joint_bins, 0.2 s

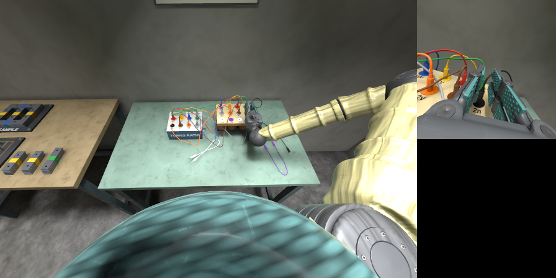R joints 104 64 31 122 -31 82 132, 719 -441 207, 97 -25 -1, -25 -97 1, 18. Torso joints 790. Base. Head -16 53. Camera 121 -22 810, 58 -17 -80, -28 -96 0

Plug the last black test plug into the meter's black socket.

128 128 128 129 128 129 128 41 128 128 128 128 128 128
